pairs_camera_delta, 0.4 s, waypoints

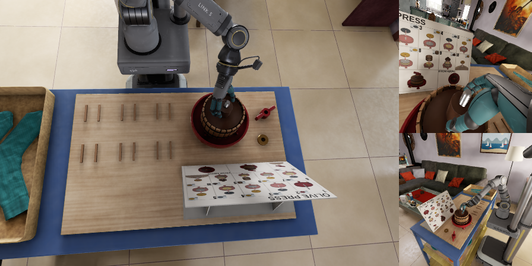R 86 -85 763, 24 55 80, -64 71 -29, 62, tips 13 2 105, 17 77 106, 3 76 106. Base. Camera 1692, 9 -31 -95

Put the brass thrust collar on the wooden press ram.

position x=+6 y=-19 z=-60 grip=+1 index index_x=+0 index_y=+0 index_z=+0 middle middle_x=+0 middle_y=+0 middle_z=+0 | base forward=+0 left=+0 turn_left=+0.0
